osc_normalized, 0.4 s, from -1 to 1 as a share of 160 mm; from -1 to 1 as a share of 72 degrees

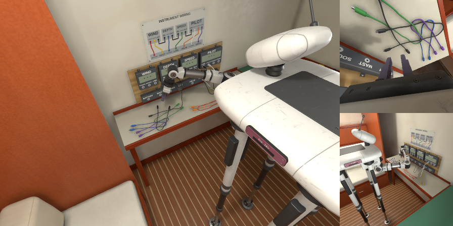R 760 230 932, 19 35 -92, -87 50 1, 25. Base. Camera -188 524 1705, 69 -24 -68, -42 -90 -11

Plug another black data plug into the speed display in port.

[0.024, 0.480, -0.317, -0.034, 0.008, 0.304, 0.54, 0.000, 0.000, 0.000]
